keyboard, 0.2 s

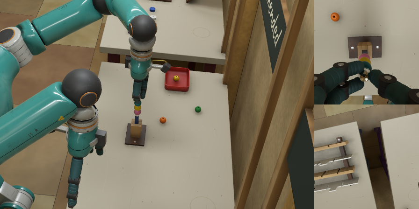R -87 842 714, 0 100 0, 22 0 98, 126, tips 0 -75 146, 12 74 147, -12 74 147. L 23 985 1136, 0 100 -1, -15 -1 -99, 5, tips 0 11 146, 12 -11 147, -12 -10 146. Base. Camera 1150, 5 66 75, 100 -8 0

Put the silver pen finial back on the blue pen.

L> a1 e24 x5
